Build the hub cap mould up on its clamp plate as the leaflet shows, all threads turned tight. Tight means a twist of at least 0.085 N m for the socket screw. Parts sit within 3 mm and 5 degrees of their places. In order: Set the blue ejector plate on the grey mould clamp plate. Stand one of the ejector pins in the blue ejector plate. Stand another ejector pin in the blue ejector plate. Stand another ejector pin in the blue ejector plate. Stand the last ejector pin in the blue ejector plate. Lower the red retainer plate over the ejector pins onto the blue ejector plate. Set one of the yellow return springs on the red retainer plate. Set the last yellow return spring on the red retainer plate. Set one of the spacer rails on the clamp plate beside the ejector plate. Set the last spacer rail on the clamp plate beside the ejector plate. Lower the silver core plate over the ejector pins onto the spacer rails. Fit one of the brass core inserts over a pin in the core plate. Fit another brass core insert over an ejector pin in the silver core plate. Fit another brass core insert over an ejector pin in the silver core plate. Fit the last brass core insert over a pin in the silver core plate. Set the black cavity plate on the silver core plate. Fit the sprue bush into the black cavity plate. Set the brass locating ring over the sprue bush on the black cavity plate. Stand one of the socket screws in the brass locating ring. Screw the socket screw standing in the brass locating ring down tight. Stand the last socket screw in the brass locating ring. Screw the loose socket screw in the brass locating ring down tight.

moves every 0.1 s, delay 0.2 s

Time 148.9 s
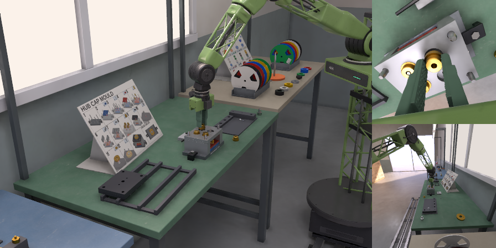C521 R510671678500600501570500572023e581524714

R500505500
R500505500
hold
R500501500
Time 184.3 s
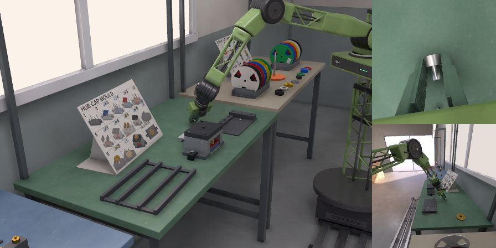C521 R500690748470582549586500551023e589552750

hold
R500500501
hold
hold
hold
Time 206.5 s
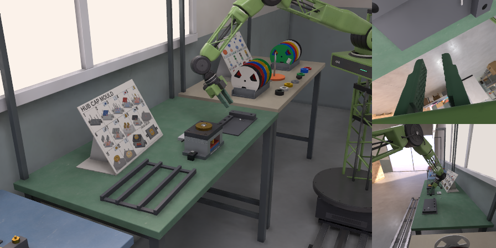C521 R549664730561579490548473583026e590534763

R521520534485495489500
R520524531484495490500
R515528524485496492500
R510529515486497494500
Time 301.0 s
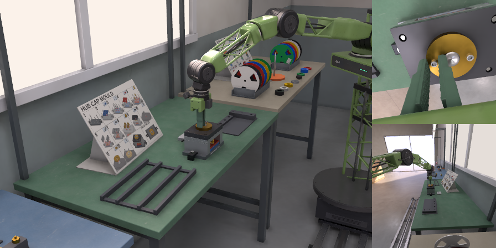C521 R509666665500600500537500593015e600564726

R500500500500459500500
R500500500500459500500
R500500500500459500500
R500500500500459500500
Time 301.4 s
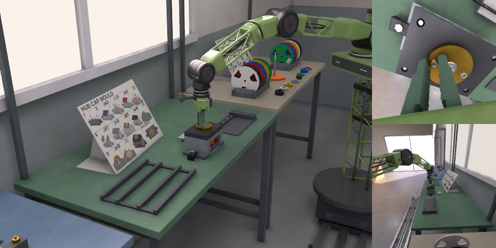C521 R509666665500600500476500597015e600564726

R500500500500459500500
R500500500500459500500
R500500500500459500500
R500500500500459500500
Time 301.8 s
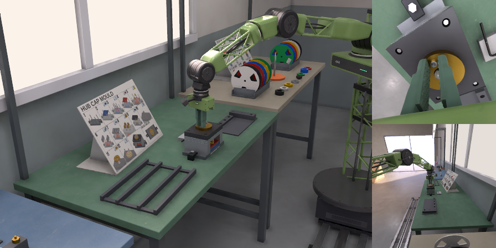C521 R509666665500600500424500565015e599564726

R500500500500459500500
R500500500500459500500
R500500500500459500500
R500500500500459500500
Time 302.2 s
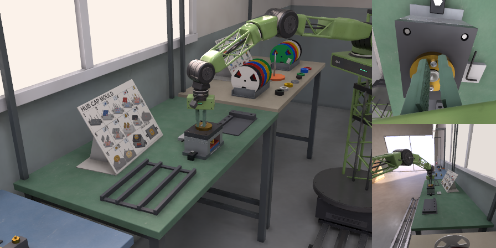C521 R509666665500600500400500509015e599565726

R500500500500459501500
R500500500500459501500
R501500500500459500500
R500501500500459500500
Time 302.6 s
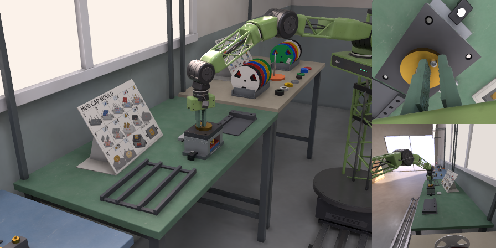C521 R509666665500600500414500449015e599565726

R500500500500459500500
R500500500500464500500
R500501500500479500500
hold
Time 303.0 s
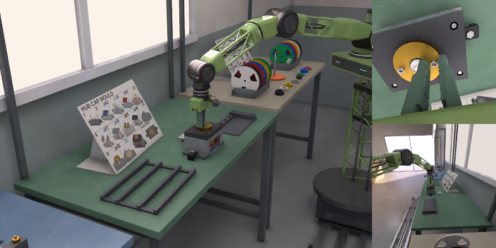C521 R509666665500600500459500409015e599564726

hold
R500500500500501500485
R500500500500503500500
R500500500500517500500
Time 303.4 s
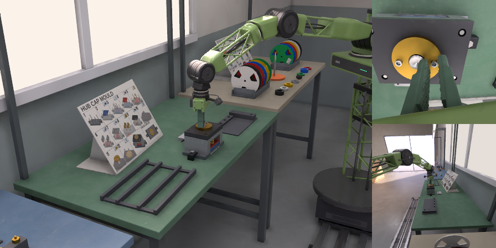C521 R509666665500600500477500403015e599565726

R500500500500533500500
R500500500500540500500
R500500500500541500500
R500500500500541500500
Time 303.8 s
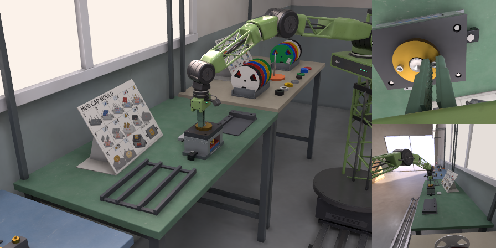C521 R509666665500600500453500412008e599565726

R500500500500541500500
R500500500500542500500
R500500500500542500500
R500500500500541500500
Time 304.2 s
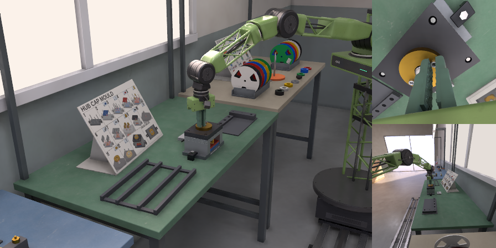C521 R509666665500600500411500455008e599564726

R500500500500541500500
R500500500500541500500
R500500500500541500500
R500500500500541500500
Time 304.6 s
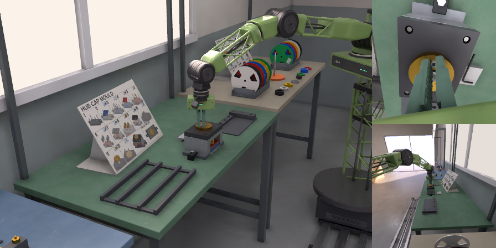C521 R509666665500600500401500516008e600564726

R500500500500541500500
R500500500500541500500
R500500500500542500500
R500500500500542500500
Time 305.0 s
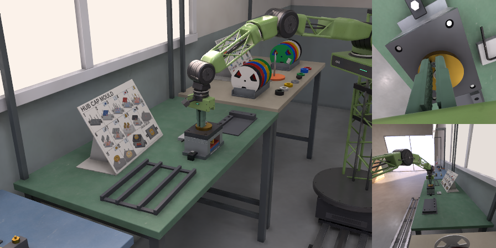C521 R509666665500600500429500570008e600565726

R500500500500541500500
R500500500500541500500
R500500500500541500500
R500500500500541500500
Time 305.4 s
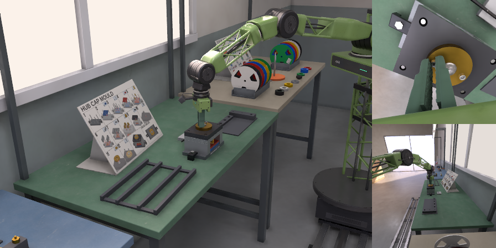C521 R509666665500600500484500599008e599565726

R500500500500533500500
R500500500500517500500
R500500500500505500500
hold
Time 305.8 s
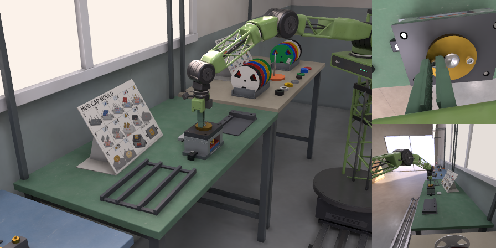C521 R509666665500600500540500592008e599565726

hold
R500500500500517500500
R500500500500534500500
R500500500500533500500
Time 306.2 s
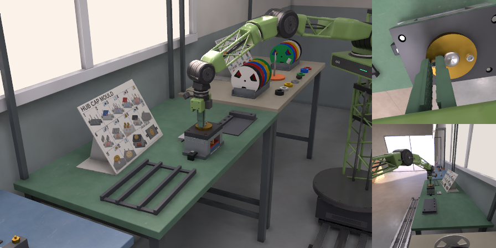C521 R509666665500600500544500590008e599565726

R500500500500518500500
R500500500500506500500
hold
hold
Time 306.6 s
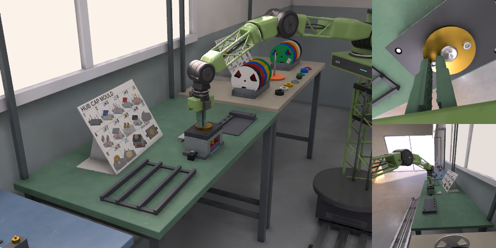C521 R509666665500600500575500566008e599565726

R500500500500517500500
R500500500500535500500
R500500500500541500500
R500500500500541500500
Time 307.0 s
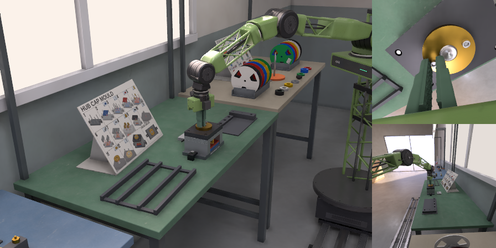C521 R509666665500600500582500557009e599565726

R500500500500542500500
R500500500500542500500
R500500500500541500500
R500500500500539500500
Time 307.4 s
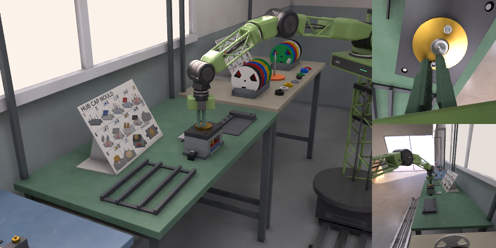C521 R509666665500600500600500499008e599565726

R500500500500525500500
hold
hold
hold
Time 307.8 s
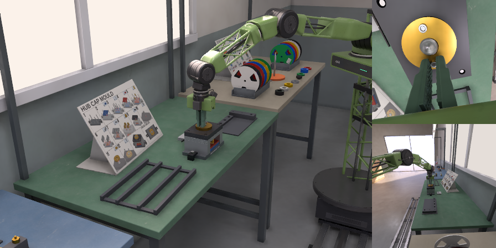C521 R509666665500600500586500449009e599565726

hold
R500499500
hold
hold
hold
hold
R500498500
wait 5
R500499500
hold
hold
R500500500500500500510
R500500500500500500507
hold
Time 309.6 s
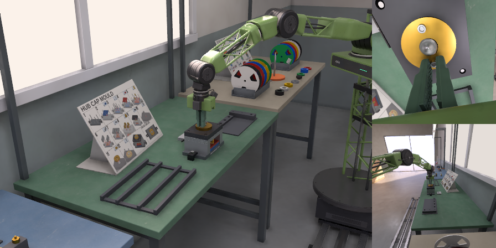C521 R509666665500600500586500449009e599565726

hold
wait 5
R500501500
hold
hold
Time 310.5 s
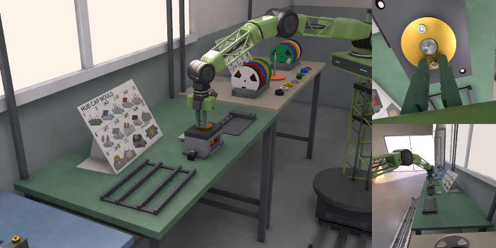C521 R509666665500600500586500449016e599565726

hold
R500500500500498500500
R500500500500485500500
R500500500500472500500
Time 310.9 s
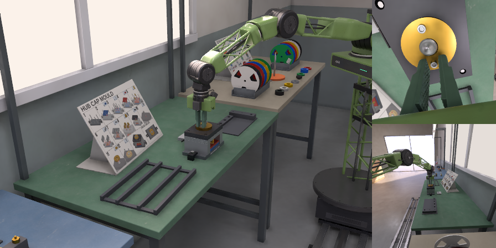C521 R509667665500600500586500449016e599565726

R500500500500466500500
R500500500500465500500
R500500500500465500500
R500500501500465500500
